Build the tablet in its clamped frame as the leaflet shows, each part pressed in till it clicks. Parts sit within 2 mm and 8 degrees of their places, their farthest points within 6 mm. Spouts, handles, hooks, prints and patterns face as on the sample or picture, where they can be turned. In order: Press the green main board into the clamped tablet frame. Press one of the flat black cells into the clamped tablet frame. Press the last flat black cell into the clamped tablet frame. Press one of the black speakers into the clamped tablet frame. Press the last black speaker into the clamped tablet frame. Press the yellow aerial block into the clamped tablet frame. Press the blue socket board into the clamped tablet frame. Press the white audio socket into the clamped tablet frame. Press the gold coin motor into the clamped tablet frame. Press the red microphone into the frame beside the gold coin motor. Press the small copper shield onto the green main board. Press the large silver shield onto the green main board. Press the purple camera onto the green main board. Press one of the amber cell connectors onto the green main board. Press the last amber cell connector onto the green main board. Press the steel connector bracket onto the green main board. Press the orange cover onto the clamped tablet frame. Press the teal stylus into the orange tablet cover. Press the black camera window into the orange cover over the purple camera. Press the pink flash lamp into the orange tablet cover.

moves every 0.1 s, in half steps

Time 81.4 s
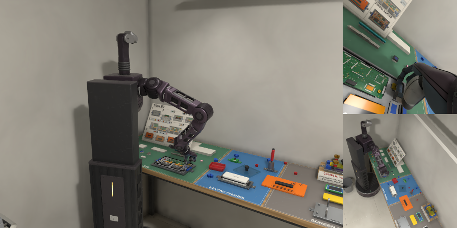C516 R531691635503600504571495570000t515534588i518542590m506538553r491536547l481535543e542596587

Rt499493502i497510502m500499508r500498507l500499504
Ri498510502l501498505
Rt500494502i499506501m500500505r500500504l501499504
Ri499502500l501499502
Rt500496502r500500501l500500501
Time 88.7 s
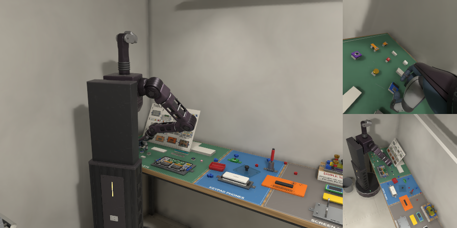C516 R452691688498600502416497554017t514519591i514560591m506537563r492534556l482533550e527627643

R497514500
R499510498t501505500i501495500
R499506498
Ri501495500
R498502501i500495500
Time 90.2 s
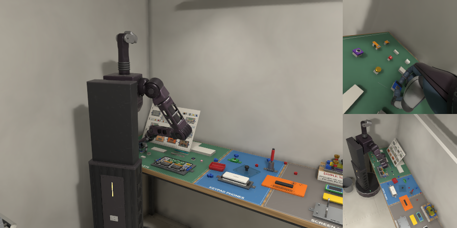C516 R452693688497600502416496553008t515524591i515552592m506537558r492534552l483533546e518637629

Re442534446
R497500500m500500498r500500498l500500498e434532449
Re427528452
Re418526457
R502496499500496497500m500500498r500501498l500501499e438516471
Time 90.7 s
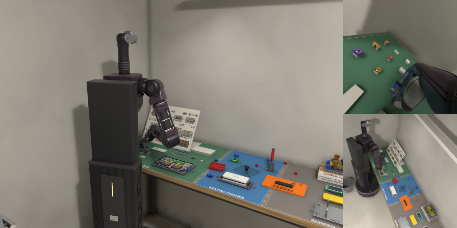C516 R452693688497600502416496553008t515524591i515552592m506537555r492534549l482533544e500645616

R505486496499488498500
R514478489500478500500
R535474474500470500500
R556474458500466500500
R573476440500464500500m500501499r500501500l500501499
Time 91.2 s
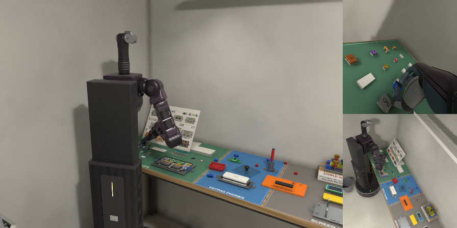C516 R459688682497600501406497534008t515524591i515552592m506537553r492534547l482534543e508642615

R584482432500466500500e578456461
R587488430499470498500e568452454
R587490430497474500500e568442451
R587494430497482500500t500506497r499501499
R590496430
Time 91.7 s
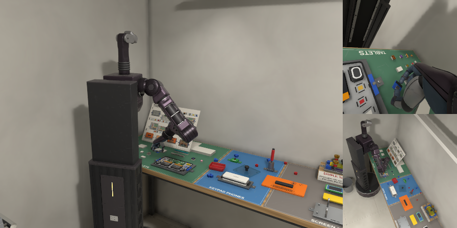C516 R482684663497600500401497509009t515524591i515552592m506538552r492536547l482535542e527627602

R589498428500502500500
R589500428500510500500
R589502428499518498500e528420437
R589504428499526498500e512428436
R587506430499532498500e495442436
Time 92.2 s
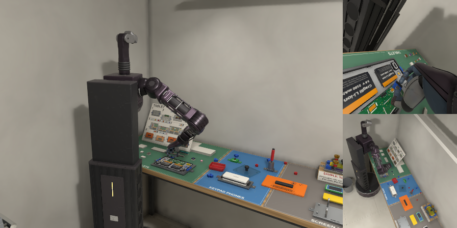C516 R506684643496600501402496521009t515524591i515552592m506538552r491536547l482535542e537606586

R586510431499534498500
R573514440499536498500
R558518451499536498500
R536518468499530498500
R518516484499522498500
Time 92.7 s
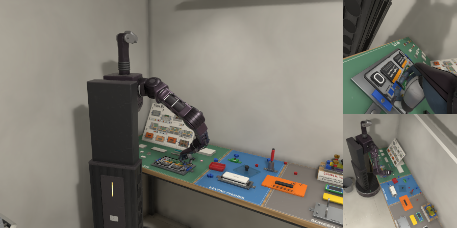C516 R524687629497600502412497548009t515524591i515552592m506538552r491536547l482535542e530601573

R505510496
hold
hold
hold
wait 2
R500498503
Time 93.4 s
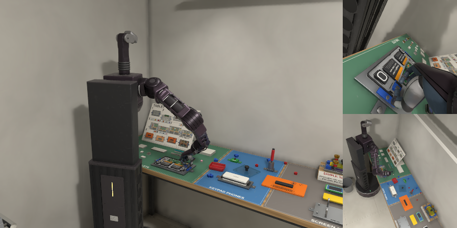C516 R525689628498600502416497554009t515524591i515552592m506538552r491536547l482535542e528602572

R499498506
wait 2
R498500501
hold
R500506500500498500500t500508497i502491496
R500512497500496500500i502491495
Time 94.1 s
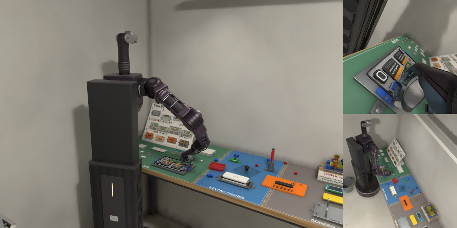C516 R525689628498600502416497554009t515524591i515552592m506538552r491536547l482535542e529602573

R500512497t500509496i502490495
R498510501t500508497i501492496
Rt500503499i500496499
R498504501t500499500i500501500
Rt500497500i500503499
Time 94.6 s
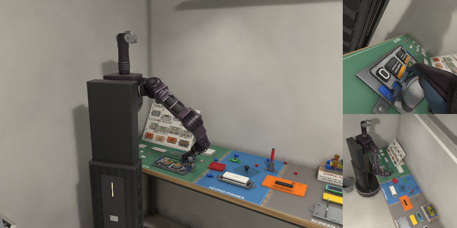C516 R525692628498600502415497552009t515524590i515553592m506538552r491536547l482535542e528604573

Rt500496500i500503499
Rt500496501
hold
R501500502
R503498500t500497501
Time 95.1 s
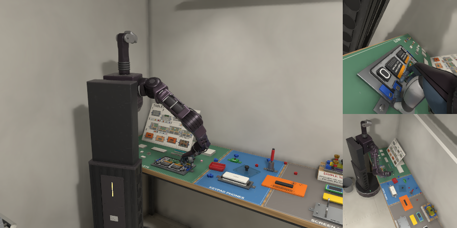C516 R526692627498600502415497552013t514521590i515555592m506538552r491536547l482535542e528604573

R503494500
R498490501498500497500t500502500i500497500m500499507r500498506l501498505
R495490504490500487500t500505500i500496500m499499510r501498509l501498508
R493494508485500476500
R493498508488500481500t500504500e525476514
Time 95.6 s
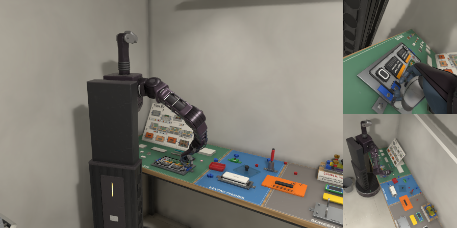C516 R526690628509599494415511552008t514524591i515552592m505537562r492534555l482533550e531599574

Rt500503500l500500501
Rt500500499
Rt500501499i500496499r500500499l500500499
Rt500503500i500495500r499500500l500499500
Rt500504500
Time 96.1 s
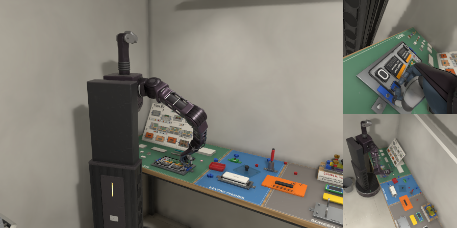C516 R526690628510599493416512552003t514527591i515548592m505537562r492534555l482533550e533598575

Ri500496500
Rt500503500i501495500
Rt500503500i501495500l500501500
Rt500504500
Rt500504500
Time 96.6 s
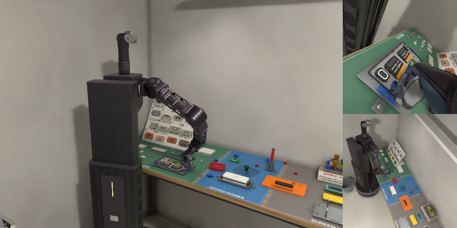C516 R526690628510599493416512552000t514532591i516543592m505537562r491534556l482533550e533598575

Rt500504500
Rt500504500
Rt500502498i500497498r500500499
R497506502i500496498m500500498r500500498l500500498
R497512502t501502498m500500497r500500497
R500516500504500505500l501500498
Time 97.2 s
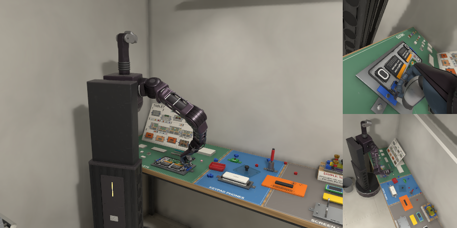C516 R525691628510599493416512552000t514533590i516542592m505537560r491534554l482533549e533599575

R502516499508500511500t501503499i501497498m500500498r500500498l501500498
R503520498508500514500t501507497i501494496m500500498r500501498
R503526498507500512500t501509497i501492496m500500497r500500498l500500498
R500526497r500500498
R499522498i500493498m500500498r500500498l500500498
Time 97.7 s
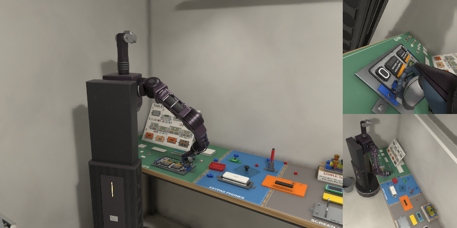C516 R525692628501600500415501553000t514533587i518541588m505537556r491534551l482533546e530603575

R499514498m500500498r500501498
R500500500m500500498r500500498
R500486500501500502500t502506499i501496499m501500500r500500499
R498474501t501499500i499503500m500499504r500500503l500500502
R496476501t501494501i499509501m500500505r500499504l500500503
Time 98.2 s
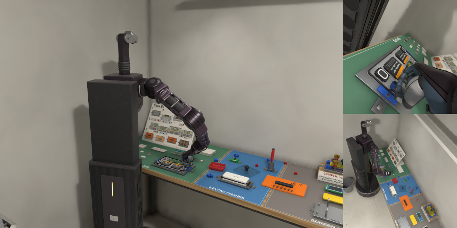C516 R526689628500600500415500553000t514534590i518542590m505537556r492534549l482533545e530601573

Rt500493501i497510501m500500505
R498496501m500500504r500500502
R500498503m500500503r500500502l500500501
Rl500500501
Rr500500502l500500501
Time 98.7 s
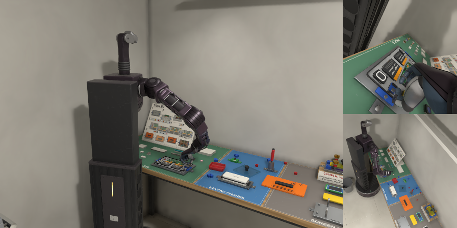C516 R526688628500600500415500553005t514527591i515552592m505537562r492533554l482533548e530599573

R495498504t500496500i499504500l501500501
R487490510l501500501
R474484519i500503500e496504498
R457484532i500501500l500500501e494510499
R436488548e501516512
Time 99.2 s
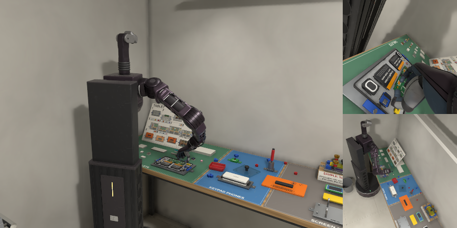C516 R519685633500600500415500553011t514523591i515556592m505537562r492534555l482533549e530600572

R420490563e508524524
R408492571e504540532
R405496574501500502500e500550540
R402498573
R402498573500502503500
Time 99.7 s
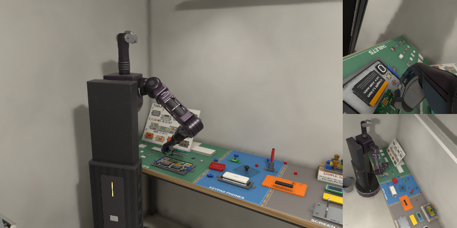C516 R495684652500600500415500552011t514523591i514556592m505537562r492534555l482533550e530612581

R404498572500502503500
R402500573e440590550
R402502573501500502500e431588554
R404502572e428578561
R404504572501502502500e425566566
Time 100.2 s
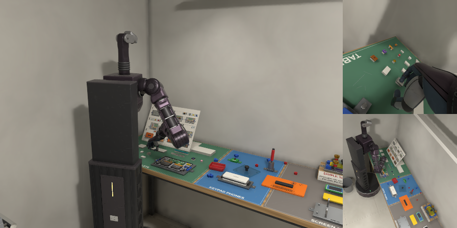C516 R469684671498600501415498553011t514523591i514556592m505537562r492534555l482533550e514635596

R404504572e423556570
R404504572e421548572
R404506572501500502500e421538574
R404508572e424528575
R404508572e451516584
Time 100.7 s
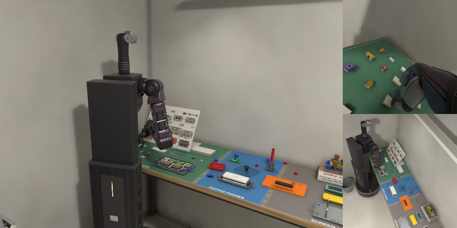C516 R444686691497600501416497554011t514523591i514556592m505537562r492534555l482533550e493647617

R408508567501500502500e478504594
R420510560e488496587
R438514547501502502500e486494568
R458514531
R476512515
